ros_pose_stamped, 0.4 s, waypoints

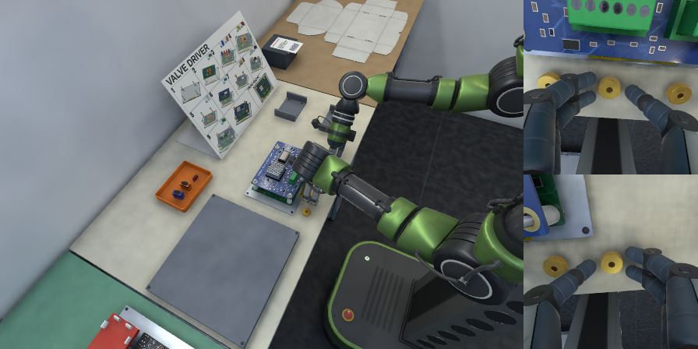R 398 -120 1, 0 0 -100, 0 -100 0, 31, tips 0 -25 146, 12 24 147, -12 24 147. L 400 24 1, 0 0 -100, -1 -100 0, 31, tips 0 24 146, 12 -23 147, -12 -23 147. Base. Camera 283 507 766, 30 -50 -81, -88 -46 -5
right_pose: {position: {x: 0.3981, y: -0.1197, z: 0.0008}, orientation: {x: 1.000, y: 0.000, z: 0.000, w: 0.001}}
right_gripper: {position: 0.0311}
right_thumb: {thumb_x: 0.0000, thumb_y: -0.0246, thumb_z: 0.1456}
right_index: {index_x: 0.0115, index_y: 0.0235, index_z: 0.1467}
right_middle: {middle_x: -0.0115, middle_y: 0.0236, middle_z: 0.1466}
left_pose: {position: {x: 0.3995, y: 0.0239, z: 0.0009}, orientation: {x: 1.000, y: -0.003, z: -0.001, w: 0.000}}
left_gripper: {position: 0.0308}
left_thumb: {thumb_x: 0.0000, thumb_y: 0.0244, thumb_z: 0.1456}
left_index: {index_x: 0.0115, index_y: -0.0234, index_z: 0.1468}
left_middle: {middle_x: -0.0115, middle_y: -0.0234, middle_z: 0.1470}
base: {forward: 0.0000, left: 0.0000, turn_left: 0.000}

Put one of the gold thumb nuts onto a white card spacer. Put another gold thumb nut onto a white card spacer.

right_pose: {position: {x: 0.3981, y: -0.1200, z: -0.0017}, orientation: {x: 1.000, y: 0.000, z: 0.000, w: 0.001}}
right_gripper: {position: 0.0220}
right_thumb: {thumb_x: 0.0000, thumb_y: -0.0156, thumb_z: 0.1456}
right_index: {index_x: 0.0115, index_y: 0.0145, index_z: 0.1467}
right_middle: {middle_x: -0.0115, middle_y: 0.0156, middle_z: 0.1466}
left_pose: {position: {x: 0.3991, y: 0.0235, z: -0.0014}, orientation: {x: 1.000, y: -0.003, z: 0.000, w: 0.001}}
left_gripper: {position: 0.0213}
left_thumb: {thumb_x: 0.0000, thumb_y: 0.0154, thumb_z: 0.1456}
left_index: {index_x: 0.0115, index_y: -0.0144, index_z: 0.1468}
left_middle: {middle_x: -0.0115, middle_y: -0.0144, middle_z: 0.1470}
base: {forward: -0.0001, left: 0.0002, turn_left: 0.000}
